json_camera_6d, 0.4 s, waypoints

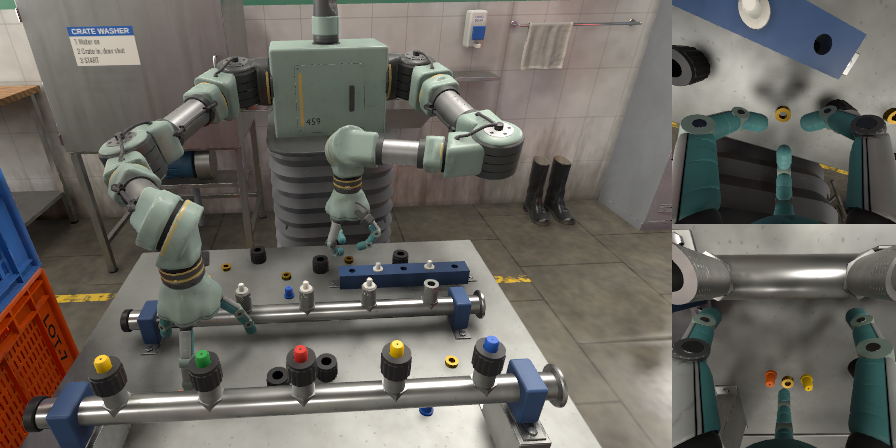R -216 201 687, 1 84 54, 89 24 -39, 142, tips 0 -82 146, 71 41 147, -70 41 147. L 26 56 958, 1 87 49, -57 40 -71, 40, tips 0 28 132, 24 -14 133, -24 -14 133. Base. Camera 549, -1 -87 -49
{"right": {"position": [-0.216, 0.201, 0.687], "rotation": [0.459, -0.484, 0.745, 0.888, 0.239, -0.392], "gripper": 0.142, "thumb": [0.000, -0.082, 0.146], "index": [0.071, 0.041, 0.147], "middle": [-0.070, 0.041, 0.147]}, "left": {"position": [0.026, 0.056, 0.958], "rotation": [0.819, 0.269, -0.507, -0.574, 0.404, -0.712], "gripper": 0.040, "thumb": [0.000, 0.028, 0.132], "index": [0.024, -0.014, 0.133], "middle": [-0.024, -0.014, 0.133]}, "base": [0.000, 0.000, 0.000]}

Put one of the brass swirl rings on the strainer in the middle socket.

{"right": {"position": [-0.172, 0.213, 0.666], "rotation": [0.401, -0.494, 0.771, 0.916, 0.211, -0.341], "gripper": 0.142, "thumb": [0.000, -0.082, 0.146], "index": [0.071, 0.041, 0.147], "middle": [-0.071, 0.041, 0.147]}, "left": {"position": [0.049, 0.061, 0.950], "rotation": [0.856, 0.242, -0.457, -0.517, 0.424, -0.744], "gripper": 0.040, "thumb": [0.000, 0.028, 0.132], "index": [0.024, -0.014, 0.133], "middle": [-0.024, -0.014, 0.133]}, "base": [-0.010, 0.001, -0.052]}
